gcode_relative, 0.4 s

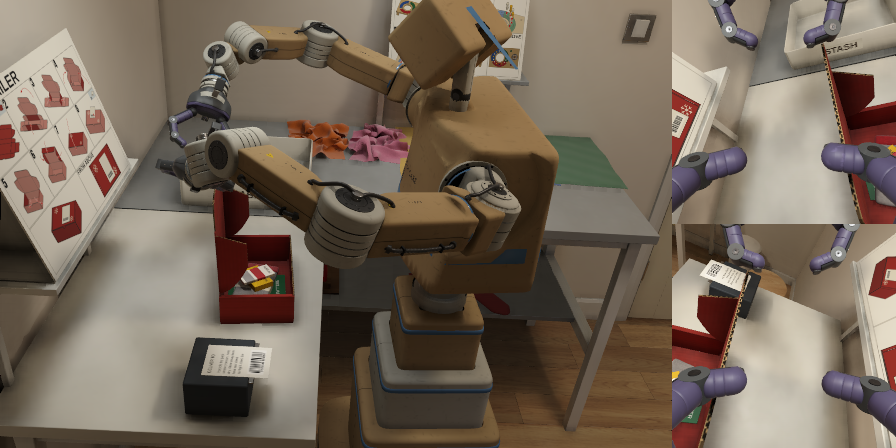R 539 -34 1108, 14 83 -54, 94 6 34, 47, tips 0 -32 130, 0 32 131. L 532 80 1107, 25 -81 -54, -94 -6 -34, 47, tips 0 32 130, 0 -31 130. Base. Camera 352 1181 1680, -7 -85 -52, -100 5 6

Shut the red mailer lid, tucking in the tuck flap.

T1 G91 G1 X-0.5 Y0.5 Z-3.7
T2 G91 G1 X0.0 Y0.3 Z-2.6 A0.0 B0.0 C0.0 S46.8
